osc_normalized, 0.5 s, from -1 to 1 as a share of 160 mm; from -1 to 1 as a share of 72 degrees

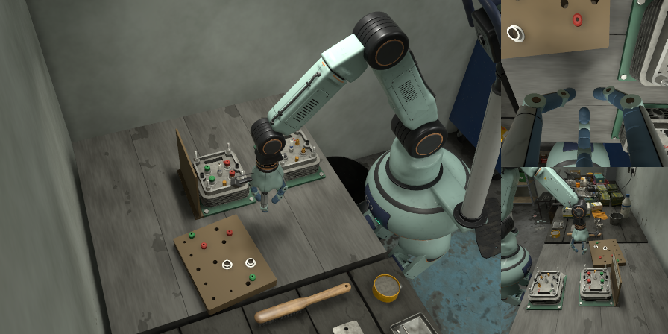R 408 -20 108, -1 0 -100, -48 -88 1, 32, tips 0 -24 146, 20 12 147, -21 12 147. Base. Camera 791 885 1287, -24 -64 -73, -94 34 1

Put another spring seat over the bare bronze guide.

[0.413, 0.563, -0.176, -0.003, -0.006, 0.273, 0.55, 0.000, 0.000, 0.000, 0.000, 0.000, 0.000, 0.000, 0.000, 0.000, 0.000, 0.000, 0.000]
